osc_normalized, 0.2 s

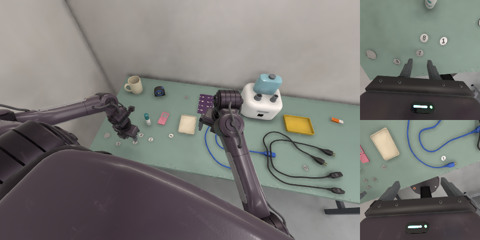R 442 44 235, 0 0 -100, 0 -100 0, 110. L 313 422 73, 0 0 -100, 10 -99 0, 38. Base. Camera 116 36 799, 48 25 -84, 46 -89 0

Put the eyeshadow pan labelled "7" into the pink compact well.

[0.000, 0.000, 0.000, 0.000, 0.000, 0.000, -1.00, 0.000, 0.000, 0.000, 0.000, 0.000, 0.000, 0.30, 0.000, 0.000, 0.000]
